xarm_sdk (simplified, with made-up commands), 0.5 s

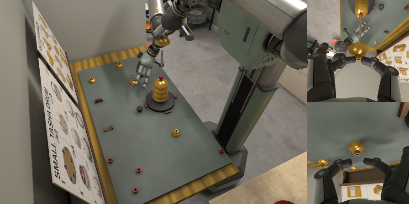R 517 -215 949, 52 -8 -85, 21 98 4, 25, tips 0 -22 129, 23 102 129, 0 20 131, -23 102 129. L 450 -34 1266, 13 -51 -85, 96 27 -2, 10, tips 0 16 129, 23 -78 145, 0 -12 131, -23 -77 145. Base. Camera 731 629 1680, -23 -63 -74, -94 34 0
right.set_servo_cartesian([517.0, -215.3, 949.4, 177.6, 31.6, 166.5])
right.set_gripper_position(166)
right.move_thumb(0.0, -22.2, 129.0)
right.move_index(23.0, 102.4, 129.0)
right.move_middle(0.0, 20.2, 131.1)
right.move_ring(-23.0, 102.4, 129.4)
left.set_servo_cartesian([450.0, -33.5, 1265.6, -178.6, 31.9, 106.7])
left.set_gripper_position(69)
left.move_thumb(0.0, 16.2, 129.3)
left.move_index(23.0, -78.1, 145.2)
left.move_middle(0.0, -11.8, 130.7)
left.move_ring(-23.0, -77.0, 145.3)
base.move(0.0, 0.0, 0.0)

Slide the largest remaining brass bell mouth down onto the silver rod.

right.set_servo_cartesian([517.0, -215.1, 949.4, 177.6, 31.6, 166.5])
right.set_gripper_position(165)
right.move_index(23.0, 102.5, 128.9)
right.move_middle(0.0, 19.8, 131.0)
right.move_ring(-23.0, 101.6, 130.1)
left.set_servo_cartesian([449.7, -33.3, 1240.3, -179.4, 31.7, 105.8])
left.set_gripper_position(0)
left.move_thumb(0.0, 8.6, 125.3)
left.move_index(23.0, -77.8, 145.3)
left.move_middle(0.0, 0.1, 124.2)
left.move_ring(-23.0, -77.1, 145.2)
base.move(0.1, 0.2, 0.0)
